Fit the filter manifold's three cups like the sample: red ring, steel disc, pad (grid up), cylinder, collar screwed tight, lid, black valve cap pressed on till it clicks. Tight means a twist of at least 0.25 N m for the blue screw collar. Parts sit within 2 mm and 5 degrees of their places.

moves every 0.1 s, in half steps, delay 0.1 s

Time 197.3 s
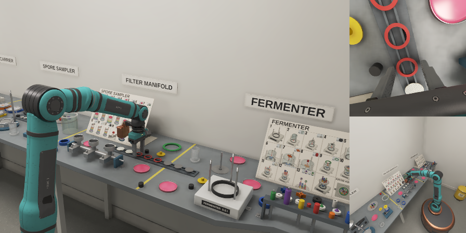C519 R456682617499600500446499416052

R499498498500500500497
hold
R499498498500500500497
hold
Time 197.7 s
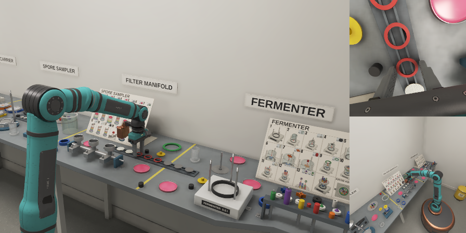C519 R456683617500600500446500416043

R499498498500500500497
hold
R499494498500500500500
R496476498
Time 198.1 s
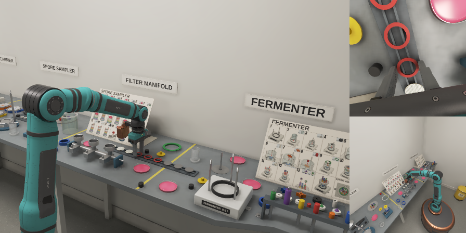C519 R456683617500600500446500416042

R491454497
R465422494
R435400492
R401386487
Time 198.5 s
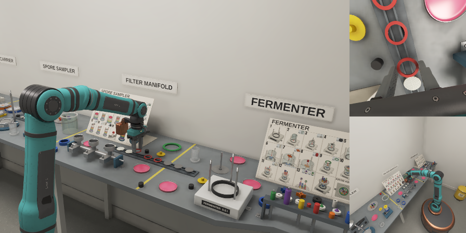C519 R453676617500600500446500416042

R379386485
R363392483
R355402481500498500500
R347414480
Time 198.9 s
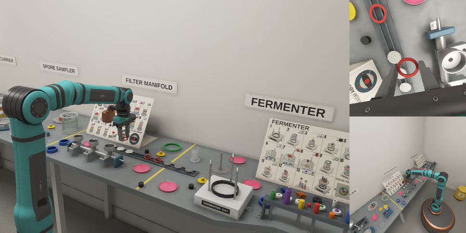C519 R435658615500600500446500416042

R342430480
R346464481
R358498481
R392530486
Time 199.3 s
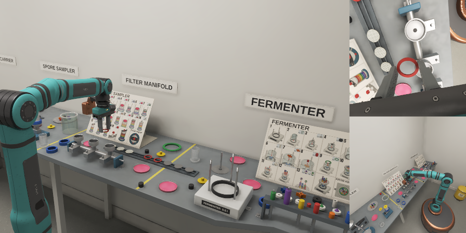C519 R410648612501600500447501416042

R427542489
R462536496
hold
hold
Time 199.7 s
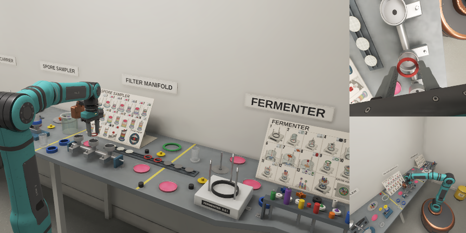C519 R398654611501600500447500416042

R498500497
hold
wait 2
R501506497
R500514500
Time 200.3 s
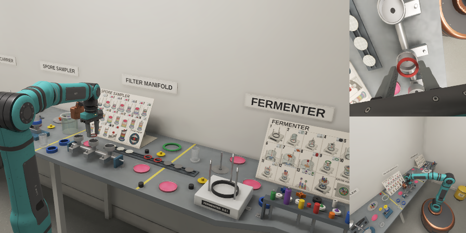C519 R398654611500600500446500416042

R500526500
R500530500
R499530498
R499526498
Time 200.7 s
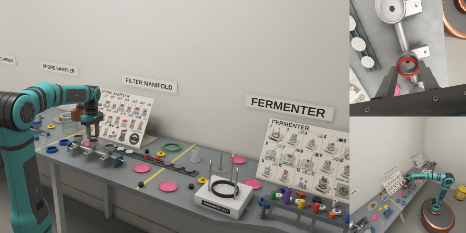C519 R398659611500600500446500416042

R499516498
R499506498500500500510
R501500497
hold
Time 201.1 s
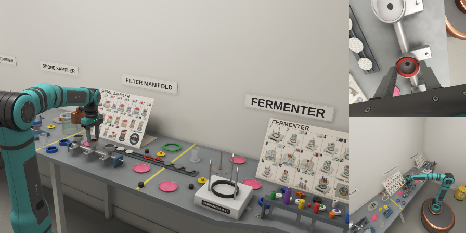C519 R398661611500600500446500416046

hold
R501494497
R503476498
R516452495
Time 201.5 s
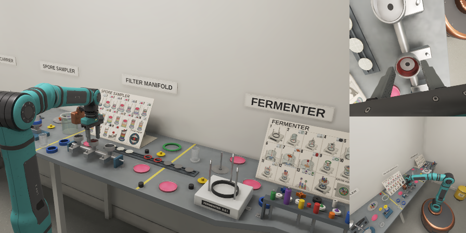C519 R398661611500600500446500416052

R554432492
R597428486
R642448481
R669474476
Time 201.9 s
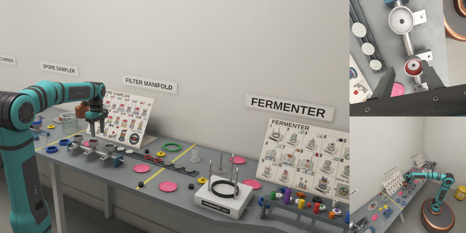C519 R407652610500600500446500416052

R683504475
R687524474
R687536474
R687544474
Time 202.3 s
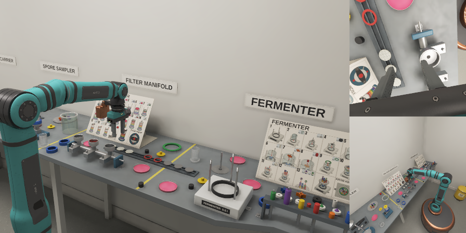C519 R435652607499600500446500416052

R685554475
R681564476
R668580477
R650592479
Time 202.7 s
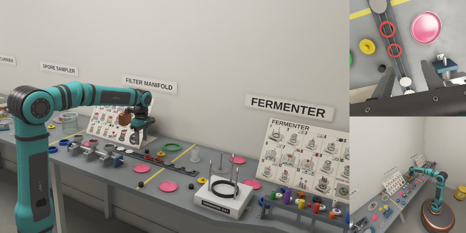C519 R464661603499600500446500416052

R611592485
R574582489
R536554494
hold
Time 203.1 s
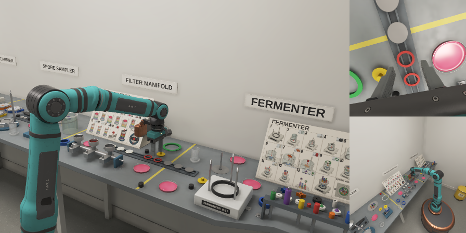C519 R482675601499600500446500416052

hold
R499500498
hold
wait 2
R497508502
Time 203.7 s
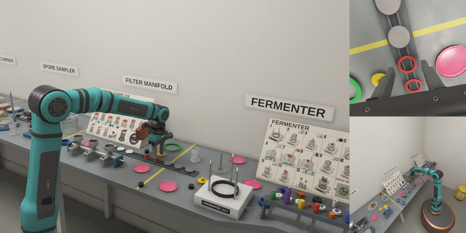C519 R483677601500600500446500416052

R495520503
R495530503
R497532502
R497524499
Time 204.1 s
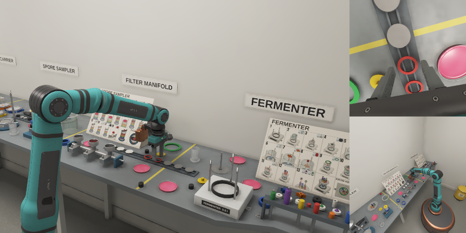C519 R483680601500600500446500416052

R497512499500498500497
hold
R499498498500500500497
hold
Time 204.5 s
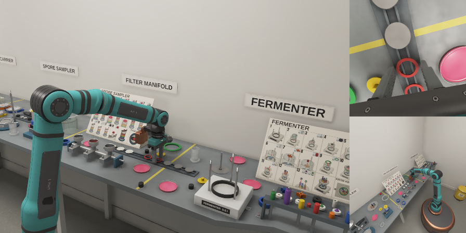C519 R482683601500600500447500415046

R499498498500500500497
hold
R499498498500500500497
hold
R499494498
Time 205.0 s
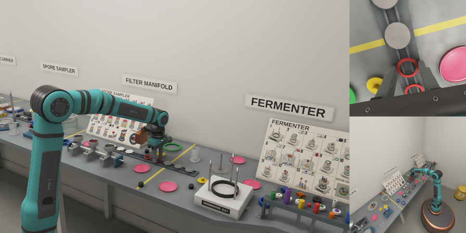C519 R482683601500600500447500415042

R497476499
R487452499
R460420497
R427398493500498500500
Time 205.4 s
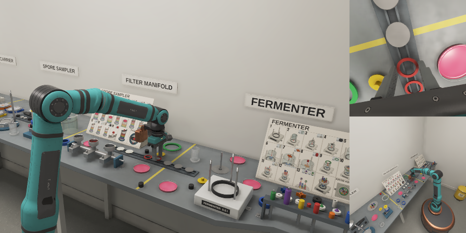C519 R482679601500600500447500415042

R393386491
R370388489500496500500
R356396488
R347404488501496502500
